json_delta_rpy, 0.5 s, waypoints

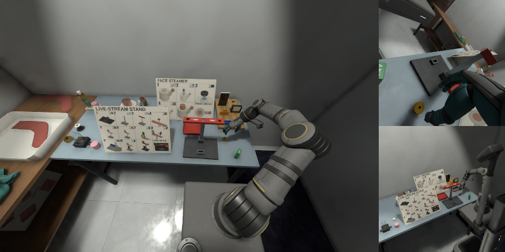R 478 -74 916, 6 2 -100, -22 98 0, 53, tips 13 7 105, 20 72 106, 6 72 105. Base. Head 2 52. Camera 15 161 1543, 62 2 -78, 4 -100 0

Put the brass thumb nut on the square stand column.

{"arm": {"position": {"x": 13.4, "y": 13.7, "z": -69.0}, "rotation": {"roll": -1.4, "pitch": 3.3, "yaw": -12.7}, "thumb": {"thumb_x": 0.1, "thumb_y": 0.6, "thumb_z": 0.0}, "index": {"index_x": 0.0, "index_y": -1.4, "index_z": 0.0}, "middle": {"middle_x": 0.0, "middle_y": -0.9, "middle_z": 0.0}}, "base": {"forward": 0.0, "left": -0.2, "turn_left": 0.0}, "head": {"pan": -0.1, "tilt": -0.2}}
